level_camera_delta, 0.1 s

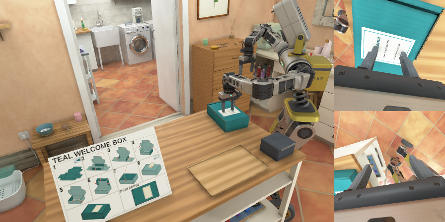R 534 598 1567, 0 100 0, 90 0 43, 90. L 333 708 1227, 3 100 0, -96 3 -29, 52. Base. Camera 800, -3 49 87, 100 6 0

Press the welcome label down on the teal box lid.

R500500500 L495511499500500500500 B500500500
